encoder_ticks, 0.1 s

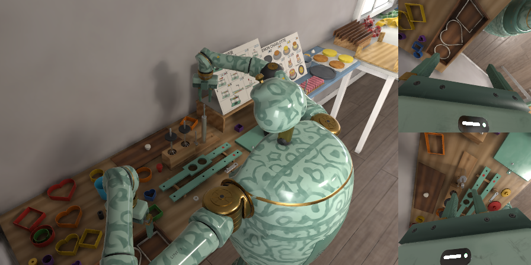R joints 109 22 -106 52 -108 109 43, 615 -222 1114, 0 0 -100, -76 -65 0, 33. L joints 90 103 -68 137 -121 126 -70, 256 416 1118, -1 1 -100, -86 -50 0, 110. Torso joints 371. Base. Camera -271 621 1943, 56 -51 -65, -67 -74 0
3293,2299,838,2642,816,3284,2535,33,3074,3225,1275,3604,666,3483,1256,110,371,0,0,2048

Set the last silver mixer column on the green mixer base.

3288,2297,838,2633,816,3281,2532,33,3074,3224,1275,3604,666,3483,1256,110,371,0,0,2048
